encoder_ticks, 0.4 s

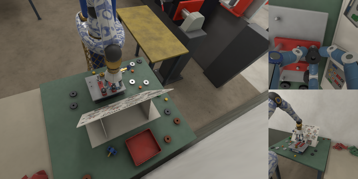R joints 11 33 4 99 -4 48 18, 539 -63 97, 1 -1 -100, 93 -38 1, 24, tips 0 -20 146, 17 10 146, -17 11 146. Torso joints 575. Base. Camera 914 -190 725, -42 31 -85, 42 90 12
2168,2427,2097,3171,2005,2589,2250,24,0,-20,146,17,10,146,-17,11,146,575,0,0,2048

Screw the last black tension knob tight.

2059,2424,1955,3175,2112,2590,2751,10,0,-8,140,1,1,138,-3,1,138,576,0,0,2048
